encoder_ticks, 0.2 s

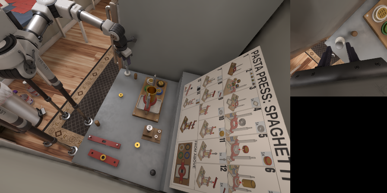R joints -104 103 95 113 92 76 110, 567 378 134, 10 19 -98, 86 -51 -1, 41. Torso joints 609. Camera 834 -251 753, -10 54 -84, 96 27 6
861,3222,3133,3339,3093,2909,3305,41,609

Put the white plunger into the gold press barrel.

865,3212,3150,3341,3110,2899,3297,41,609
